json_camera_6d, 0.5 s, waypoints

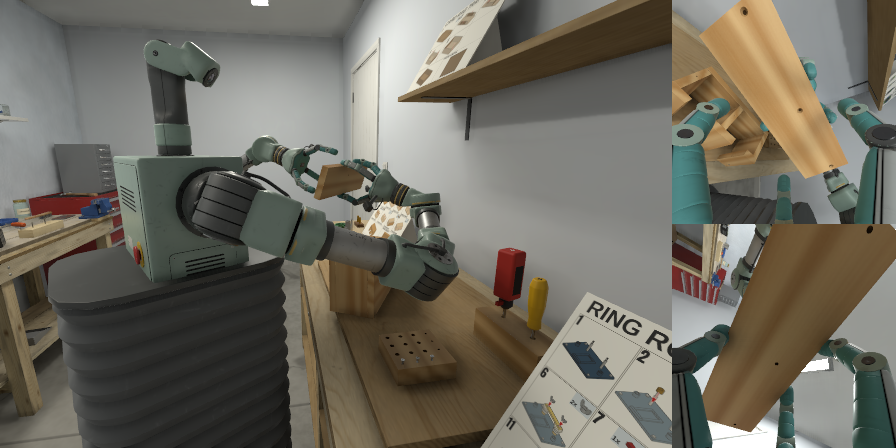R 36 -148 935, -84 -42 35, 29 -88 -37, 93, tips 0 -71 145, 37 28 146, -39 27 147. L -29 -144 971, 84 42 -35, 30 -88 -36, 132, tips 0 74 147, 64 -37 146, -64 -37 146. Base. Camera 462, -1 -97 -22
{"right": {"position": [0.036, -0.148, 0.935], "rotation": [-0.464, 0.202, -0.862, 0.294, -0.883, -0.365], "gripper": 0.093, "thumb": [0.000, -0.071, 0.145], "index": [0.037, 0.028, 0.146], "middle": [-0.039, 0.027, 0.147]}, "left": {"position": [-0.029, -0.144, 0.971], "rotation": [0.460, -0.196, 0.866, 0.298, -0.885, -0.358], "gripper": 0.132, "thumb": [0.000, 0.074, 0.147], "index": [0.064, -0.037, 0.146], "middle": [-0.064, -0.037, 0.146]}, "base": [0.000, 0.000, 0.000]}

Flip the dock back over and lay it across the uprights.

{"right": {"position": [0.036, -0.148, 0.934], "rotation": [-0.464, 0.199, -0.863, 0.295, -0.884, -0.362], "gripper": 0.078, "thumb": [0.000, -0.042, 0.146], "index": [0.034, 0.008, 0.144], "middle": [-0.039, 0.010, 0.146]}, "left": {"position": [0.012, -0.119, 0.959], "rotation": [0.451, -0.198, 0.870, 0.281, -0.894, -0.349], "gripper": 0.132, "thumb": [0.000, 0.074, 0.147], "index": [0.065, -0.037, 0.147], "middle": [-0.065, -0.037, 0.146]}, "base": [0.000, 0.000, 0.000]}
